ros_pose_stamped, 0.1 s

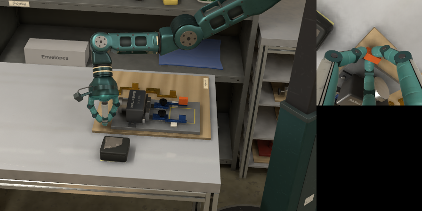R 292 518 940, 0 0 -100, 88 -47 0, 11, tips 0 -14 152, 12 7 152, -12 7 152. Base. Camera -881 1231 1925, 65 -51 -56, -60 -80 3
pose: {position: {x: 0.2918, y: 0.5179, z: 0.9401}, orientation: {x: 0.856, y: 0.516, z: 0.000, w: 0.000}}
gripper: {position: 0.0111}
thumb: {thumb_x: 0.0000, thumb_y: -0.0136, thumb_z: 0.1515}
index: {index_x: 0.0118, index_y: 0.0068, index_z: 0.1519}
middle: {middle_x: -0.0124, middle_y: 0.0072, middle_z: 0.1516}
base: {forward: 0.0000, left: 0.0000, turn_left: 0.000}

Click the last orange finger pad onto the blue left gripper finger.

pose: {position: {x: 0.2914, y: 0.5172, z: 0.9750}, orientation: {x: 0.852, y: 0.524, z: 0.015, w: -0.011}}
gripper: {position: 0.0005}
thumb: {thumb_x: 0.0000, thumb_y: -0.0002, thumb_z: 0.1445}
index: {index_x: -0.0061, index_y: -0.0031, index_z: 0.1410}
middle: {middle_x: 0.0047, middle_y: -0.0033, middle_z: 0.1405}
base: {forward: 0.0002, left: 0.0000, turn_left: 0.001}
